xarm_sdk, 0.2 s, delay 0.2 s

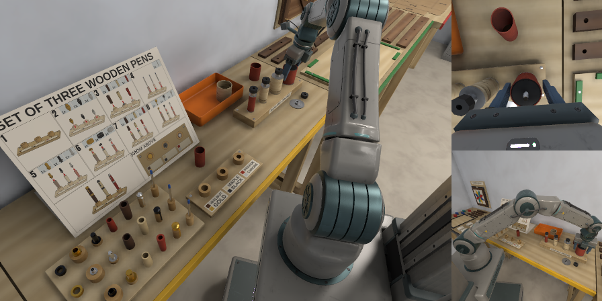R 175 -667 927, 16 -8 -98, -44 -90 1, 66. Base. Camera 217 312 1495, 12 -67 -73, -97 -23 5
arm.set_servo_cartesian([174.8, -666.7, 927.1, 179.7, -10.3, -25.9])
arm.set_gripper_position(513)
base.move(0.0, 0.0, 0.0)

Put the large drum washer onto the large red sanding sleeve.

arm.set_servo_cartesian([175.8, -666.0, 949.3, 179.7, -10.3, -25.9])
